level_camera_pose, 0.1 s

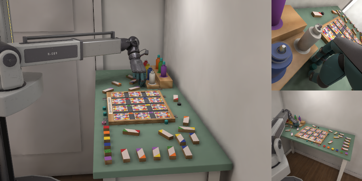R 31 541 1627, 0 100 0, 35 0 -94, 22, tips 15 29 122, 24 66 123, 6 66 123, -9 31 78, -18 32 70. Base. Camera 557, 0 34 94, 100 0 0
R508635657500600500535500406022t500500500i500500500m500500500r500500500l500500500 B500500500

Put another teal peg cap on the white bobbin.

R508635657500600500535500406013t500505500i500495500m500496500l500500501
